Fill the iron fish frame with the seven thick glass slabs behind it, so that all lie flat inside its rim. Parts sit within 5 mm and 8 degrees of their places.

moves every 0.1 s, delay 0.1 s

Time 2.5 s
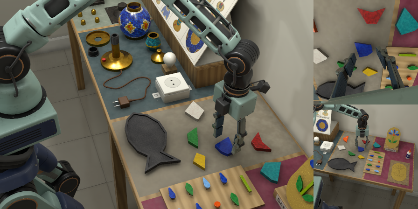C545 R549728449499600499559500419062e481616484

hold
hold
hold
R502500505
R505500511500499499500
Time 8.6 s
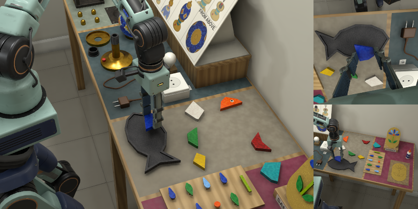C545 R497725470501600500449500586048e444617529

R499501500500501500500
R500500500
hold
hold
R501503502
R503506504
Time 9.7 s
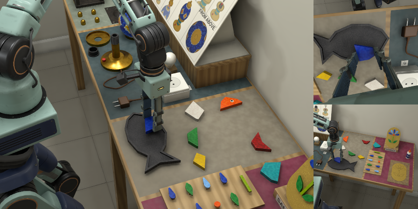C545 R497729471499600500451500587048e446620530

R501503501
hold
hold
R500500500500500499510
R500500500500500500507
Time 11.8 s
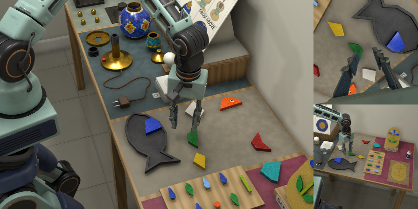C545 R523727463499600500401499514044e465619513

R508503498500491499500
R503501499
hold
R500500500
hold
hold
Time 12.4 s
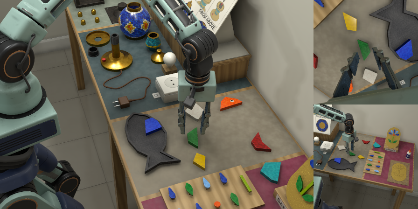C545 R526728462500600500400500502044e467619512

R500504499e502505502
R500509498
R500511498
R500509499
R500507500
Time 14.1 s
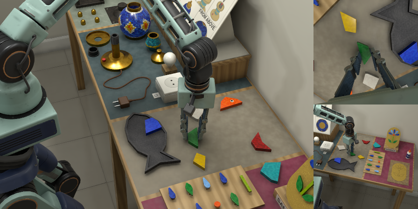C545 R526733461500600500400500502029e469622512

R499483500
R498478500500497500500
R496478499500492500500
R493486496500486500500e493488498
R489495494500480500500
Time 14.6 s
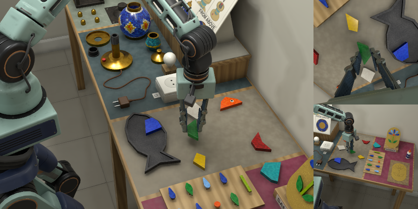C545 R525724461500600500400500494029e465617511

R485500493500473500500
R481500492500469501500
R480499491499465501500
R480499490499462500500e491481485
R479499491500460500500e491481483
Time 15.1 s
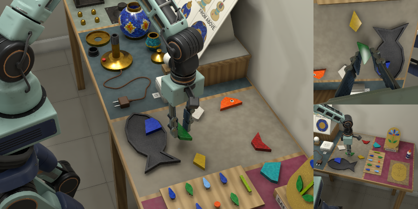C545 R516724456500600500419500441029e461608506

R479499490500459501500
R479500490500460501500
R479500490500461500500
R479499491500463500500
R481499492500467501500e491486483
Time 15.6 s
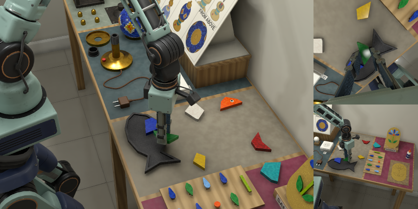C545 R504724451500600500481500402029e456596495

R484502493500471501500e494491486
R487504494500476500500e496493488
R491505496500484500500e499496491
R495504497500490500500
R497503499500495501500
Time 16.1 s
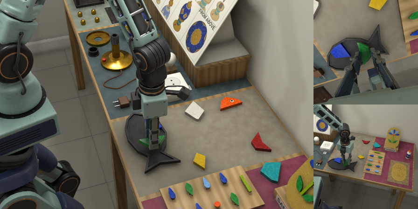C545 R497726448500600500524500403029e453591487

hold
R500500500
hold
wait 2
R500503500500499499500
R501506500499498499500
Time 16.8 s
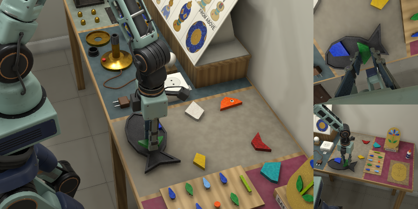C545 R497726448499600500527500404029e453591486

R501507500
R501507500
R500507499
R500506500
R500504499
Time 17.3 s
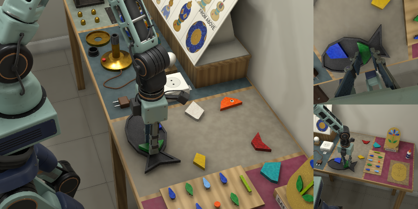C545 R497730448500600499529499404029e456593486

R500503498
hold
hold
hold
R500500500500500500510
R500500500500500500507
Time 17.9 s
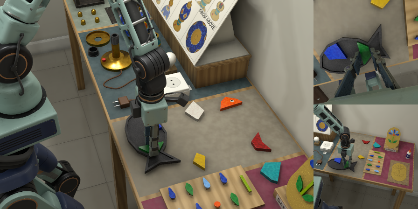C545 R497731447500600499529499404029e457593485

hold
hold
hold
hold
R500492500
R501485500500500500540
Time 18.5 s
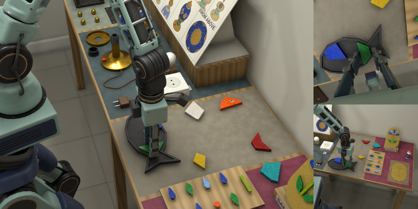C545 R497731447500600499529499404036e457593485

R506485501500501500500
R513491502500503500500
R524496503500504500500
R536499505500505500500
R549501507500507500500e527525514
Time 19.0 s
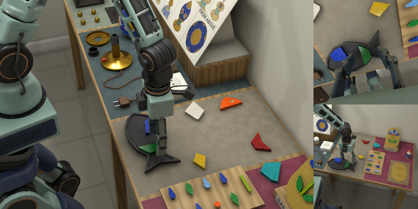C545 R503725448500600499525499403075e455593487

R558501508501509500500e531531514
R563501508501510500500
R565501508500510499500
R566501508500510499500
R565501509500510498500
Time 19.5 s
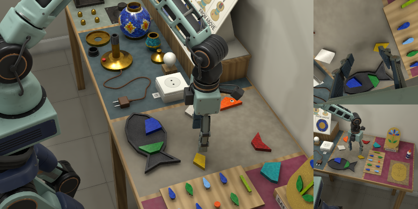C545 R534725451499600499509499400076e472610492

R564500508501510498500e530539491
R561500508501509498500
R553503506501508498500
R543505505501507498500
R529505503500505498500
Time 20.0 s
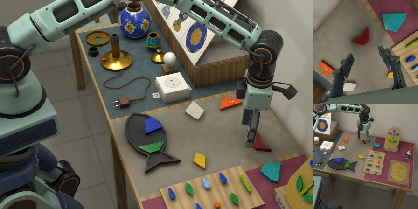C545 R566726456499600499492499400076e488632486

R517505501500503498500
R509502500
R504501500
hold
hold
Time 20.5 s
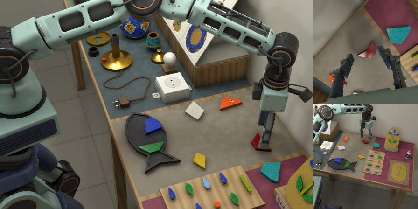C545 R575728456500600499486499401076e493640481

hold
R500505500
R500509500
R500511500
R500509500
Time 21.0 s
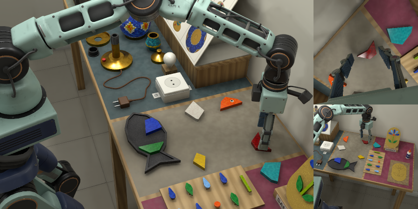C545 R575730457500600499486499401076e493640481

R500507500
R500505500
hold
hold
R500500500500500500460
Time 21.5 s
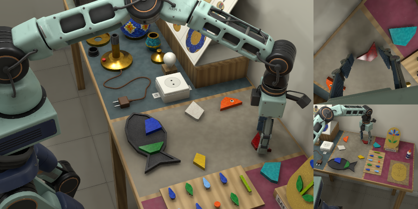C545 R575733457500600499486499401076e493642481

R500500499500500500460
R500500499500500500460
R500500500500500500460
R500500500500500500490
R500500500500500500490
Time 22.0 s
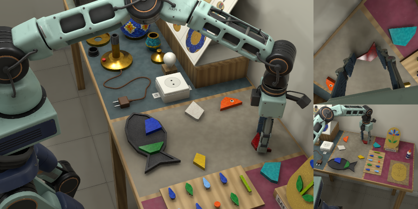C545 R575733457500600499487499401063e493642481

R500500500500500500490
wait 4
R500492500
R500484500
R495478499500504500500
R489478497500508501500e492484508
R478486494500514501500e487480516
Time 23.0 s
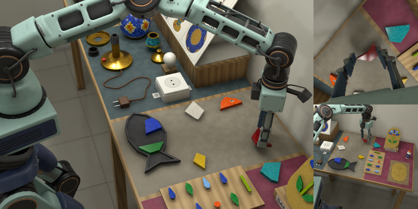C545 R574726456501600499482499402063e492638481

R467496492500521501500
R456500489500527500500
R448499486499531501500
R442499484499534501500e476475522
R440500484500537501500e477478520
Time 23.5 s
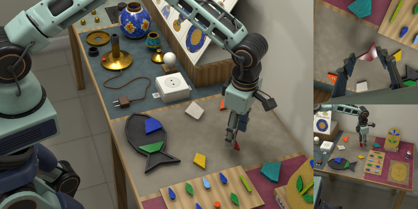C545 R552724451501600499440500420063e483624491

R440499484500537501500e478481516
R441499483500537502500e480483514
R441500483500536502500e482486512
R445500484500533501500e484488509
R453502487500529501500
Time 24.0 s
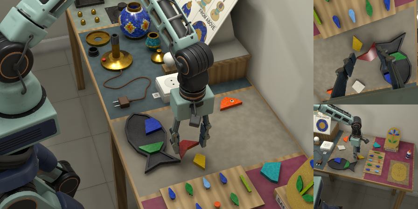C545 R519724442501600500403501477063e470612500

R462503490500524502500
R475504493500517502500
R486504496499510501500
R494503498499505501500
R498502499
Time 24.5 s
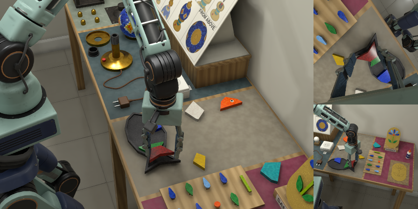C545 R504726438500600499401500511063e466609502

hold
hold
hold
R499502500
R499504500
R499506500
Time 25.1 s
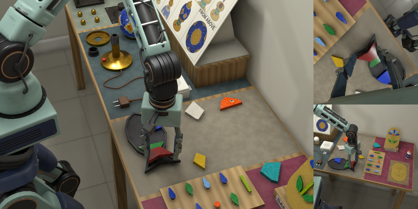C545 R504727438500600499401500511063e467610502

R499507500
R500507500500501499500
R500506500
R500505500
R500503500
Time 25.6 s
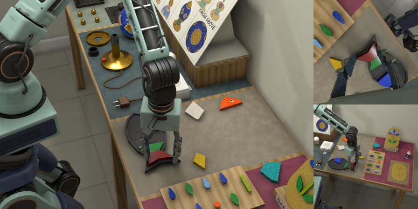C545 R504731438501600499401501512063e468611502

hold
hold
R500501500500500500510
R500501500500500500507
hold
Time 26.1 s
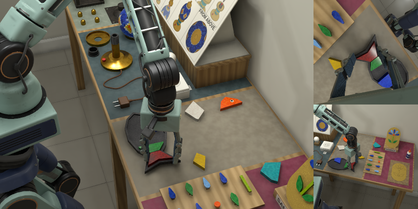C545 R504731438501600499401501512070e468612502

hold
hold
hold
R500492500
R501484500500500500510e493495502
R506485499501498500500e496497502
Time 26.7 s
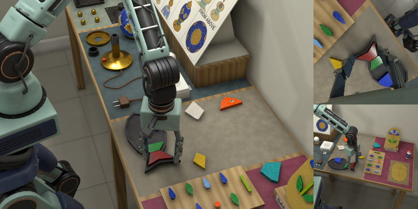C545 R504728438501600499401501512070e467610502

R513490499500495500500e502501499
R523496498500492501500
R534499498500489500500
R547501496500486500500
R557501495500484500500
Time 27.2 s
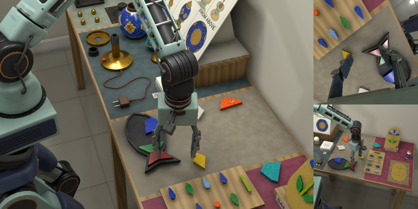C545 R516725437500600499400500498080e470612500

R561501495500482500500e527524481
R563500495500481499500e527526479
R564500495501480498500e526527474
R564500494501481498500
R564500494500481498500
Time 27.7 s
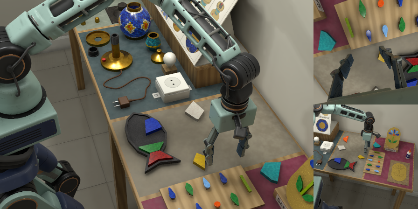C545 R549725434499600499407499464080e484626489

R561500495500483498500
R552503496501485498500
R542505496501487498500
R529505497500491498500
R517505499500495498500
